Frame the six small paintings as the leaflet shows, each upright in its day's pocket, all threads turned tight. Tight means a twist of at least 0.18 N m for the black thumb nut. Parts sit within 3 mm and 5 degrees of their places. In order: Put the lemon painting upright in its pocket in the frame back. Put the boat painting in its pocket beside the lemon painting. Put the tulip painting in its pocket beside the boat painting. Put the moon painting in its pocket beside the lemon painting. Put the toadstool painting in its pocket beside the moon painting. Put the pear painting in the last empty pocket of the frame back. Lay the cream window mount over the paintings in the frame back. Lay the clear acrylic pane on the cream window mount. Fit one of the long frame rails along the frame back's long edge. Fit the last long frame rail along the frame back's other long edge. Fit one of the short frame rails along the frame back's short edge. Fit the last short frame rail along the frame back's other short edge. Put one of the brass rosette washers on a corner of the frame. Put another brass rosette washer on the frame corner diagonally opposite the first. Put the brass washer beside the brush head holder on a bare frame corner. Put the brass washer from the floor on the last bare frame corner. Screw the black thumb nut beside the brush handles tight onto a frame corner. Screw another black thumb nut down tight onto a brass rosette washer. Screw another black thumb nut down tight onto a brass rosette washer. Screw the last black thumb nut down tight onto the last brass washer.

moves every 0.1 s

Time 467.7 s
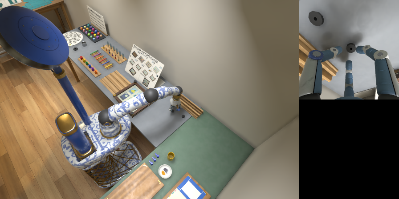C554 R553833466500600500405500532038t500473647i524514646m476513646e501728422

R496514496
R496516497
R498514499
R499509500
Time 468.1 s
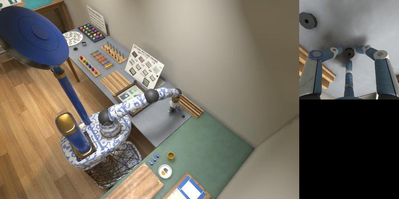C554 R551839465500600500405500532038t500473647i524514646m476513646e502730422

hold
hold
Rt500503500i498499500m502499500
Rt500508500i493496500m507497500
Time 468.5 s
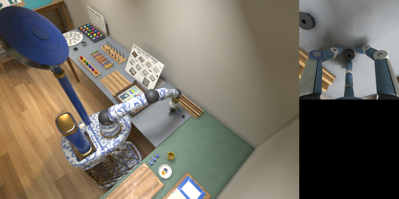C554 R551840465500600500405500532036t500474647i523513646m477513646e502731422

Rt500512500i490494500m510495500
Rt500510500i490494500m510495500
Rt500503499i496498499m504498499
Rt500504497i493496496m507496496
